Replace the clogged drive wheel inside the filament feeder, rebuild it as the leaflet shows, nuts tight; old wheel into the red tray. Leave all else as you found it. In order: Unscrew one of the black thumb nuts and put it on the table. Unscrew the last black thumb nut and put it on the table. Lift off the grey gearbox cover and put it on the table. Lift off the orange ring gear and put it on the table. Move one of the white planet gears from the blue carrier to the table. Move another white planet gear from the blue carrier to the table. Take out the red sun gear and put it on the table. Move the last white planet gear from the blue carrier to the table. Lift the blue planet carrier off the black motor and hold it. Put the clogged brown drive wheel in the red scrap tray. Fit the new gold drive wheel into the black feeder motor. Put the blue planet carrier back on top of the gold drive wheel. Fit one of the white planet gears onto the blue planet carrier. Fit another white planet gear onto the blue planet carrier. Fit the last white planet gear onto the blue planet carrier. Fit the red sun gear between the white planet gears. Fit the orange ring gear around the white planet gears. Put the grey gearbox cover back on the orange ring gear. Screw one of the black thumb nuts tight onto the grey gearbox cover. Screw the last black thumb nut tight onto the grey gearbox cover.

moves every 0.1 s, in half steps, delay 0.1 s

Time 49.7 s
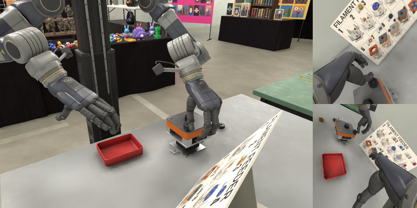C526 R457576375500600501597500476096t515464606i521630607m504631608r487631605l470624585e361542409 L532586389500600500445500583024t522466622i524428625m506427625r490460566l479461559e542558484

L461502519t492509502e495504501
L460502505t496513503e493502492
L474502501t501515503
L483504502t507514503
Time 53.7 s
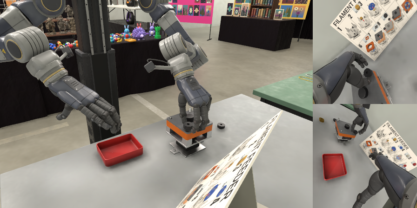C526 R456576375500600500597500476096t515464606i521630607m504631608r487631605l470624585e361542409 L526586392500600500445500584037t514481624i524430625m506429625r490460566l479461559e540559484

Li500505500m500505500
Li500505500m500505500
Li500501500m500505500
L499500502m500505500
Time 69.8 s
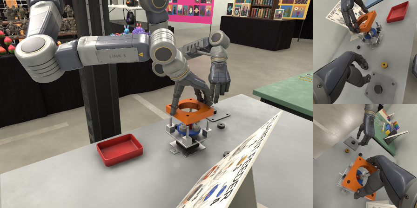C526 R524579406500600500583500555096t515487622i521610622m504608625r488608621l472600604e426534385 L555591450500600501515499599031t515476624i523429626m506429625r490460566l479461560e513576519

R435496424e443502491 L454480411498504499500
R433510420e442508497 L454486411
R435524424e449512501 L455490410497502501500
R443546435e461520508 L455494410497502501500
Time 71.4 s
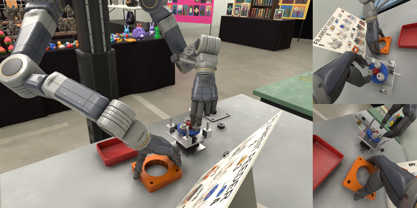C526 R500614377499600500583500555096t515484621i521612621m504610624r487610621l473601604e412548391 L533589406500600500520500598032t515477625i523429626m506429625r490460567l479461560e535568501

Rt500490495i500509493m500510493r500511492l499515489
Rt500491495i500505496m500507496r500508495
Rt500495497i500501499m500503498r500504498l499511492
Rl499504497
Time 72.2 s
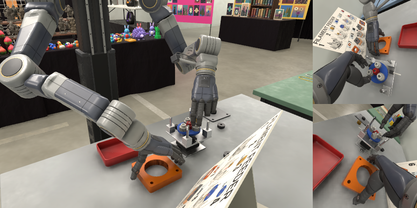C526 R500614377500600500583500555096t515476617i521617617m504617619r487618615l472614595e412548392 L533589406500600500520500598032t515477625i523429626m506429625r490460567l479461560e535568501

hold
L500510504
L500522504
L501526503
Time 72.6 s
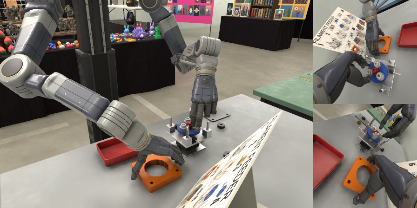C526 R500614377500600500583500555096t515477617i521617617m504617619r487618615l472613596e412548392 L533591406500600500520500598032t515477625i523429626m506429625r490460567l479461560e533569502

L499522502t500495500i500506500m500504500
L499514502t500494500i500507500m500505500
L499508502t500494500i500507500m500505500
Lt500495500i500507500m500505500
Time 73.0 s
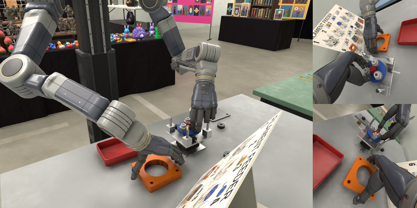C526 R500614377500600500583500555096t515477617i521617617m504617619r487618615l472613596e412548392 L533595406500600500520500598021t515471625i523436626m506434625r490460567l479461560e532570503

Lt500496500i500507500m500505500
Lt500501500i500502499m500505500
Lm500505500
Lm500506500
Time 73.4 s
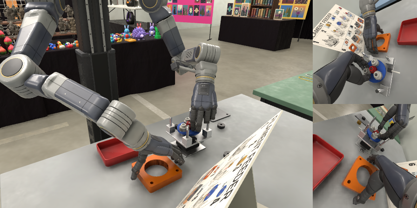C526 R500614377500600500583500555096t515477617i521617617m504617619r487618615l472613596e412548392 L533595406500600500520500598018t515472625i524439626m506439626r490460567l479461560e532570503

Lt500493498i500504499m500501499r500500499l500500499
Lt500488497i499507499m500501498r500500497l500499498
Lt500490498i499505500l501500497
Lt501491498i499505499m500503499r500500497l501499497e525486505
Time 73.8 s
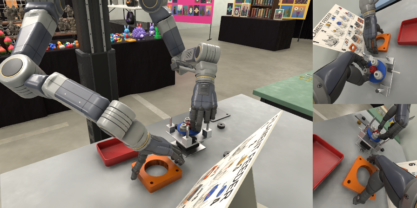C526 R500614377500600500583500555096t515477617i521617617m504617619r487618615l472613596e412548392 L533595406500600500520500598016t514470624i524440626m506439625r490460564l479461558e532570503

L499498502t502490498i499506498m500504499r500500497e548474513
Lr500500497l501500498e557466514
L499498502499500502500r500500497l500500498e558460512
Lr500500497l500500498e557456509
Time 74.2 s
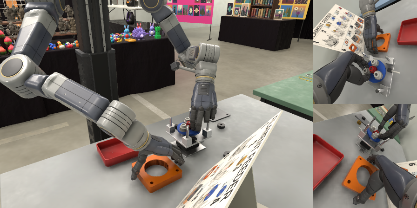C526 R500614377500600500583500555096t515477617i521617617m504617619r487618615l472613596e412548392 L533595406500600500520500598015t515470625i524440626m507439625r490460561l479460555e543563506

L499500502l500500498e556450507
Li499507498r500499497l500499498e556444502
Le554440498
Le551438495
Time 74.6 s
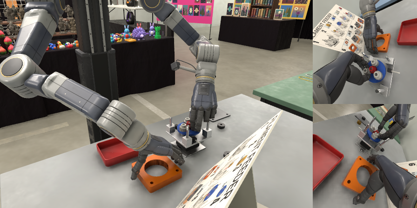C526 R500614377500600500583500555096t515477617i521617617m504617619r487618615l472613596e412548392 L533595406500600500520500598015t515470625i524440626m507439625r490459558l478459553e555551507

Lr500499499l500499498e536452493
R499498502
hold
Lr499499499
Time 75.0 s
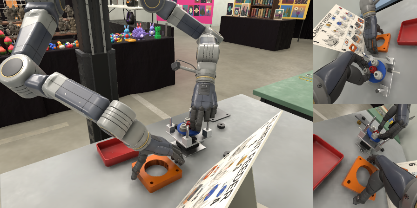C526 R500614377500600500583500555096t515477617i521617617m504617619r487618615l472613596e412548392 L533595406500600500520500598015t515470625i524440626m507439625r490458557l478458551e560545507

hold
R499498502
R499482502 L499496502
R498462503 L499494502
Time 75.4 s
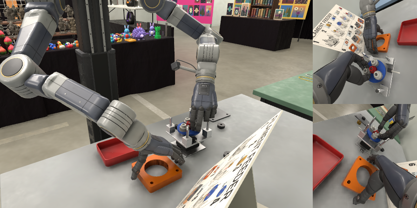C526 R500612377500600500583500555096t515477617i521617617m504617619r487618615l472613596e412548391 L533595406499600500520500598015t515470625i524440626m507439625r490458556l478458551e560545507

R495440501500510500500e476482486 L499488502
R491422500500526500500e458478485 L499480502
R479416500500534500500e446480490 L497470501
R467416502500534500500e440484496 L498464503
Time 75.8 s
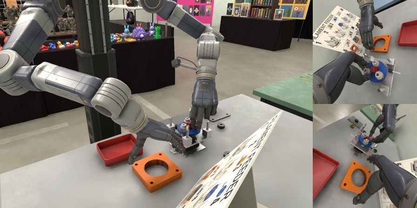C526 R498597377500600500591500541096t515477617i521617617m504617619r487618615l472613596e403544389 L533591406500600500520500598015t515470625i524440626m507439625r489458556l478458551e561543506

R453424501500534500500e434488504 L507472520
R441434499500534500500e430490511 L522490542500498500500t503490497r500499500
R431446500500534500500e427494518 L533504563500496500500
R424458500502534501500e424498528 L542512577500494500500
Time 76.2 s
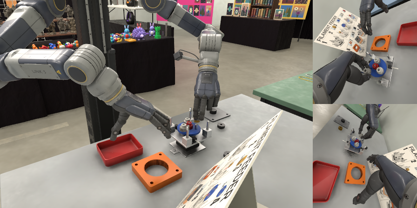C526 R486582376500600499599500516096t515477617i521617617m504617619r487618615l472613596e387542391 L538588414500600500519500598015t516470624i525440626m507440625r490457556l478458551e561542516

R418468499502534501500e424502537 L542526579
R414476497500534500500e426506545 L538540575502496501500t501489497i498508497
R416486498500532500500e432508551 L532554562502494501500
R422492499502528501500 L525568549501494498500
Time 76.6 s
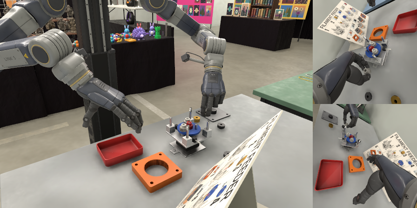C526 R467577376501600499599499490096t515477617i521617617m504617619r487618615l472613596e370543402 L546596430499600500515500599015t516470624i524440626m507440625r490457556l478458551e555545533

R436496498502522501500 L518572533501496498500t502490498e473516526
R454498499502516501500 L510568519e482516511
R475500500499510502500 L504554509500498500500e486516501
R491500500499504502500 L501538503t502490498i499506498
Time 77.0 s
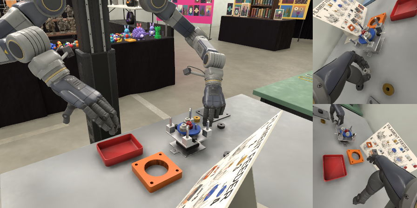C526 R457576375501600500597499477096t515477617i521617617m504617619r487618615l472613596e362545410 L549611435500600500512500599015t516471625i524440626m507440625r490457556l478458551e550549537

L499520502t501496499i499503499m500501499
L497508501t500501500i500499500m500499500
L499502502t500502500i500498500m500498500
Lt500503500i500497500m500497500
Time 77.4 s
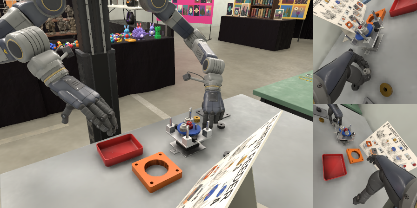C526 R457576375500600500597500476096t515477617i521617617m504617619r487618615l472613596e362545410 L549614435500600500512500599018t516472625i524439626m507439625r490457556l478458551e549550537

Lt500504500i500496500m500496500
Lt500506500i500491500m500491500r500501502l500501501
Lt500503500m500493500r500500504l501502505
Lr500501504l500501504
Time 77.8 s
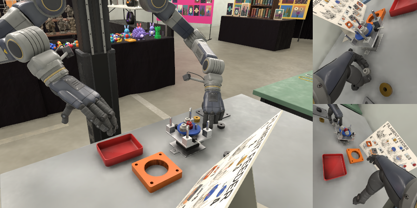C526 R457576375500600500597500476096t515477617i521617617m504617619r487618615l472613596e362545410 L549614435500600500512500599032t515477625i524431626m507431625r490458558l478460552e549550537

Lr501503504l500500504
L499492502r500503504l500501504
L499474502r500501505l501501504
L499456502500504500500
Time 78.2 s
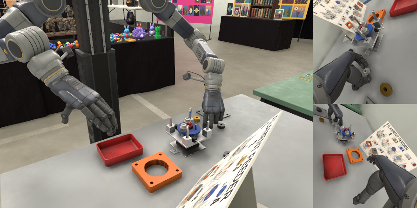C526 R457576375500600500597500476096t515477617i521617617m504617619r487618615l472613596e362545410 L549612435500600500512500599033t515477625i524429626m507430625r490460564l478461558e549549537

L499448502500518500500r500500502
L498448499500530500500r500500501l500500501
L495448497500534500500
L493448496500534500500
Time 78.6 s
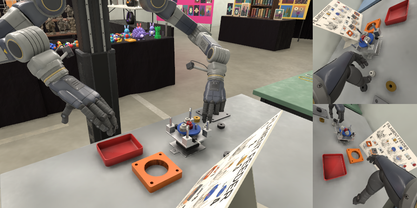C526 R457576375500600500597500476096t515477617i521617617m504617619r487618615l472613596e362545410 L549600434500600500531500595033t515477625i524429626m507430625r490460566l478461560e556542535

L492448493500536500500e533466475
L489450491500536500500e532466468
L485452487500534500500
L479454484500534500500
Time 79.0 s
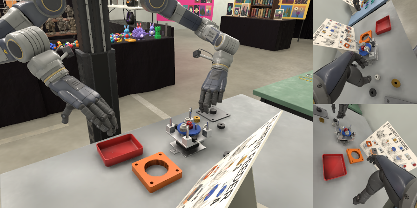C526 R457576375500600500597500476096t515477617i521617617m504617619r487618615l472613596e362545410 L546589432500600500555500584033t515477625i524429626m507430625r490460566l478461560e562535529

L476458482500536500500
L472464477502534501500
L467470472501534503500
L467476470499534502500
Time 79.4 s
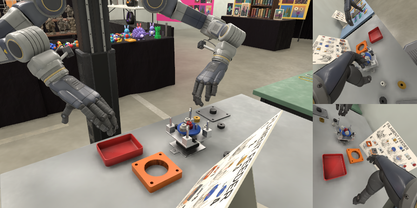C526 R457576375500600500597500476096t515477617i521617617m504617619r487618615l472613596e362545410 L540581427500600500575500566033t515477625i524429626m507430625r490460566l478461560e566532518

L463484468500534500500e511484433
L461490468500536500500e507484431
L461500468500536500500
L465510469498534499500
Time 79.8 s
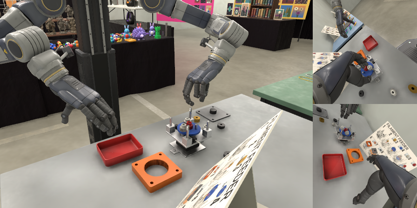C526 R457576375500600500597500476096t515477617i521617617m504617619r487618615l472613596e362545410 L532579419500600500590500543033t515477625i524429626m507430625r490460566l478461560e567529503

L473524475498534499500
L479536484500532500500
L488536493500528500500
L494528499500520500500
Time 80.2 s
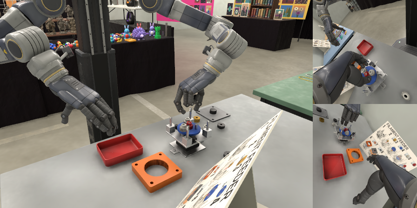C526 R457576375500600500597500476096t515477617i521617617m504617619r487618615l472613596e362545410 L527586415500600500598500520033t515477625i524429626m507430625r490460566l478461560e564532492

L499516502500510500500
hold
hold
hold
hold
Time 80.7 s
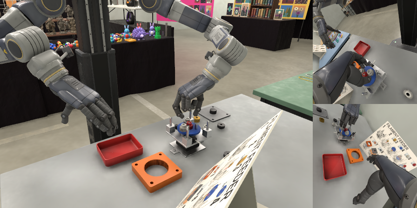C526 R457576375500600500597500476096t515477617i521617617m504617619r487618615l472613596e362545410 L527588415500600500599500515033t515477625i524429626m507430625r490460566l478461560e564532490

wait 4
L501500503
hold
hold
L500512504500502500500e499498497
L498524503498502499500
L498526503
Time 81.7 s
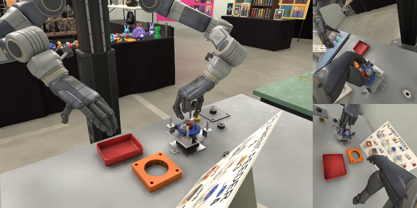C526 R457576375500600500597500476096t515477617i521617617m504617619r487618615l472613596e362544410 L527591415500600500599500514033t515477625i524429626m507430625r490460566l478461560e564533490

L500522504t500494500i500505500m500504500
L502514501t500493500i500506500m500505500
L500508500t499493500i499506500m500505500
Lt499494500i499506500m500505500
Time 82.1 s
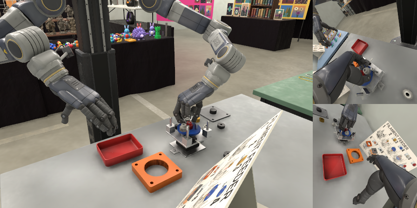C526 R457576375500600500597500476096t515477617i521617617m504617619r487618615l472613596e362544410 L528595415500600500599500514022t515471625i524435626m507434625r490460566l478461560e563535490

Lt500494500i500506500m500505500
Lt500499500i500504500m500501500
Lt501494498i500503499m500502499l501500499
Lt501488496i499504498m499504498r500500497l501500497
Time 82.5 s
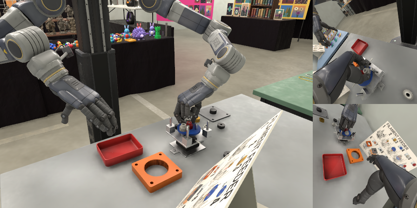C526 R457576375500600500597500476096t515477617i521617617m504617619r487618615l472613596e362544410 L527595415500600500599500514018t515470625i524438626m507436626r490460566l478461560e563535490

Lt501486496i499505498m499505498
Lt501490497i499504498m500504498r500500497
L498496503r500500497l501500497
L498492503
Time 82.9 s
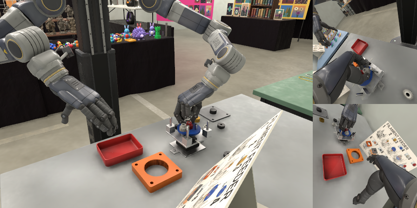C526 R457576375500600500597500476096t515477617i521617617m504617619r487618615l472613596e362544410 L527595415500600500599500514016t515468624i524438625m506436625r490460562l479461556e563535490

L499484502r500500497
L499478502r500500497l500500498
L501470503
L501462503500498500500e509482500
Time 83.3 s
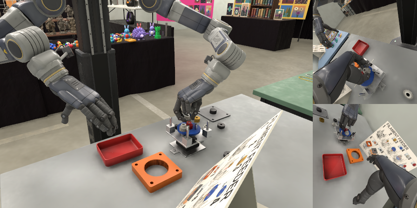C526 R457576375500600500597500476096t515477617i521617617m504617619r487618615l472613596e362544410 L527590415500600500599500514016t515468624i524437625m507436625r490460559l479461553e563533491

L498454508500484500500r500499498l500499498e513480517
L495454518500470500500e515486538
L493468533500464500500e513496558
L489484547499464502500r500499499l500499499e508504571
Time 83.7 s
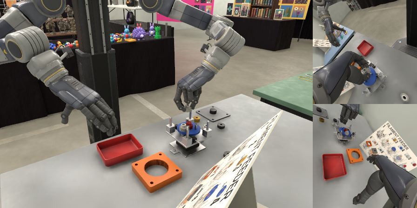C526 R457576375500600500597500476096t515477617i521617617m504617619r487618615l472613596e362545410 L527581418501600500594499533016t515468624i524437625m507436625r490460557l479460552e567530499

L486498552499464502500
L487506550500464500500t501490497i499505499m499505498r499498499
L487514548502464501500t501489497i499506499m499506498l500499500
L488520546502464501500t501488496i499507498
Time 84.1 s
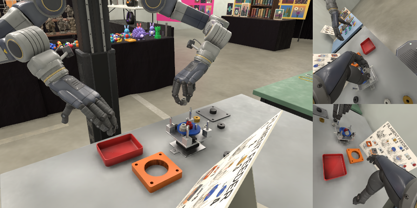C526 R457576375500600500597500476096t515477617i521617617m504617619r487618615l472613596e362545410 L524583429500600500582500558016t515467624i524437625m506436625r490458556l478459551e566533516

L489526544500464500500r500499500
L489530540500464500500m500506498
L490536534500464500500e475518557
L492542530500464500500e471520550
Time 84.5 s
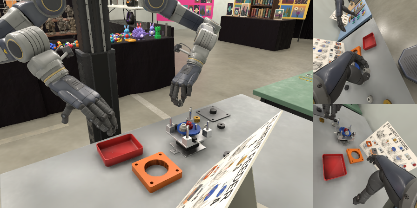C526 R457576375500600500597500476096t515477617i521617617m504617619r487618615l472613596e362545410 L522590438500600500562500578015t515467624i524438625m506436625r490457556l478458551e561537531

L493546524500464500500
L495548518500464500500
L495548513500464500500
L496548511500464500500
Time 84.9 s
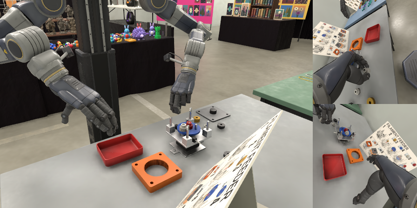C526 R457576375500600500597500476096t515477617i521617617m504617619r487618615l472613596e362545410 L521600442499600500538500592015t515467624i524438625m506436625r490457556l478458551e552545540

L498550508500464500500
L499550506501466498500
L498542503499476497500e462528510
L499534502498486499500t501491498i499504499m500505498e490506501
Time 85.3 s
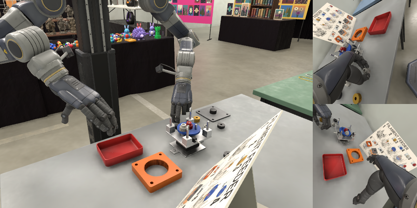C526 R457576375500600500597500476096t515477617i521617617m504617619r487618615l472613596e362545410 L520611443500600500515500599015t515467624i524438625m506436625r490457556l478458551e540553544

L501522503t500497499i500501499m500502499e504498498
L501510503t500501500i500499500m500499500e504498498
Lt500502500i500498500m500498500e501500498
Lt500503500i500497500m500496500
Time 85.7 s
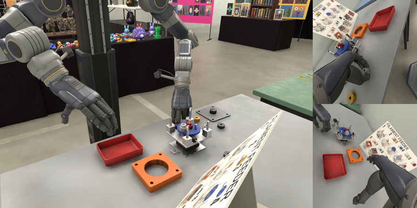C526 R457576375500600500597500476096t515477617i521617617m504617619r487618615l472613596e362545410 L520614443500600499512501599019t515470624i524437625m506435625r490457556l478458551e541553544

L499498502t500504500i500496500m500495500
Lt500506500i500494500m500495500r500501502l501502502
Lm500498500r500502506l500501503
Lr500501504l501502506
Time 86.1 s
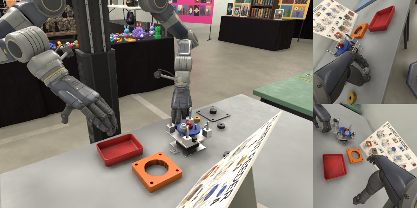C526 R457576375500600500597500476096t515477617i521617617m504617619r487618615l472613596e362545410 L520614443500600499512501599030t515475624i524431625m506430625r490458559l478459553e541553544

Lr500501503l500501504
Rt500501500i500498501r500498500 Lr500500502
Rt500504503i501495504m501497502r500477504l500495504 Lm501500500l500500502
Rt500508505i502491506m502493505r501439491l503461511 Lr500500502
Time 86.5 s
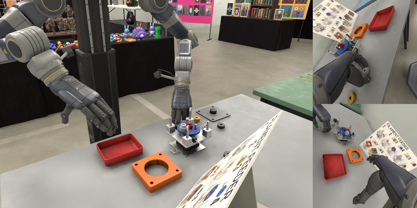C526 R457576375500600500597500476096t515478618i521616619m504617619r487612617l472612597e362545410 L520614443500600499512501599031t515476624i524430625m506430625r490459562l478461557e541553544

Rt500510505i502490505m502490505r502428463l506432492 Lr500500502
Ri502493503m501492504r502451452l506436463 Lr500500502l501500501
Rr502482462l502466455 Lr500500502l501500501
Rr501498484l501493473
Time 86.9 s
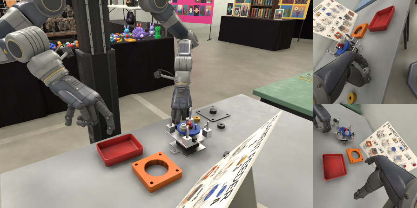C526 R457576375500600500597500476096t515488623i524606624m506607625r490541573l478538570e362545410 L520614443500600499512501599031t515476624i524430625m507430625r490459565l479461559e541553544

Rl501501490 Lr500501501l500500501
Rr500500497l501501496
Rl501500498 L499488502
L499468502
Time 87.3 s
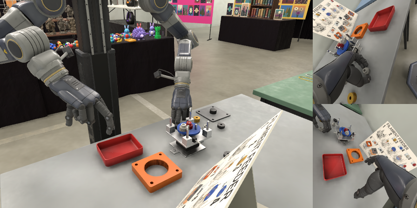C526 R457576375500600500597500476096t515488623i524606624m506607625r490540567l479539560e362545410 L520613443500600499512501599031t515476624i524430625m507430625r490460566l479461560e541553544

L500442500500494500500t501499500i499500500
L500418496501484498500t501494499i499502500m499502500r500500499l500500499
L503406483501476498500t500497500i500503500m500503500r500500501l500501500
L506402469500472500500t500498500i500501500m500501500r500499500
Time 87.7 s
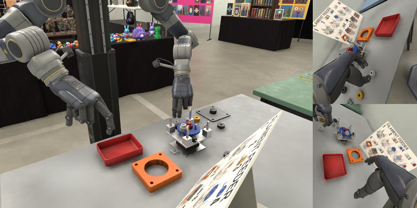C526 R457576375500600500597500476096t515488623i524606624m506607625r490540566l479539560e362545410 L521597441500600500502500600026t515472624i523432625m506432625r490460565l478461559e540555542

L510412450500472500500t500494499i500503499m500503499r500499499l501500499
L515430433500474500500t500499500i500501500m500501500r499500500l501500500
L518450420500474500500t500496499i500502500m500503500r500500499l500499499e520520376
L520470408500474500500t500502501i500498501m500499501r500500501l500500501e531498377
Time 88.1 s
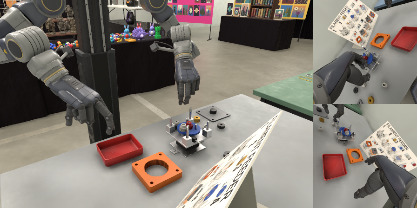C526 R457576375500600500597500476096t515488623i524606624m506607625r490540566l479539560e362545410 L524581427500600500481500598021t515470624i524433625m506434625r490460565l479461559e542563520

L520494408500474500500t500497500i500501500m500501500r501500500l500499500e523488396
L516522424498476499500t500503501i500501500r500500501l500500501
L511538449497480498500
L504540477498486499500
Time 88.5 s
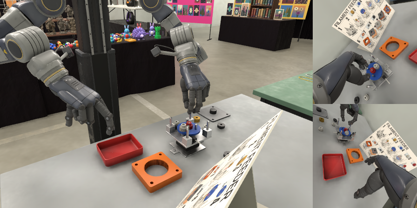C526 R457576375500600500597500476096t515488623i524606624m506607625r490540566l479539560e362544410 L528584410500600501464499593021t515471624i524434625m506434625r490459566l478461560e543562503

L501530494498492499500
hold
L501504503
hold
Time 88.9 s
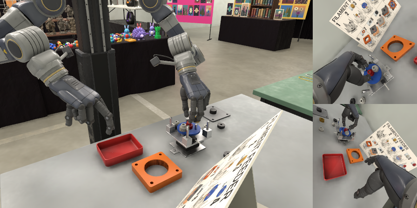C526 R457576375500600500597500476096t515488623i524606624m506607625r490540566l479539560e362545410 L528588409500600500460500592023t515472625i524434625m506435625r490459566l478461560e541563503

hold
hold
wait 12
L499508502496500491500
L496518502493500484500
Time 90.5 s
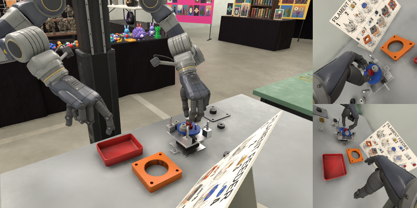C526 R457576375500600500597500476096t515488623i524606624m506607625r490540566l479539560e362545410 L528589409503600499460502592023t515472625i524434625m506435625r490459566l478461560e541564504

L496518502494500490500
L498514503498500496500t500495500i500503500m500503500
L501512503t500495500i500504500m500504500
L501508503t500496500i500504500
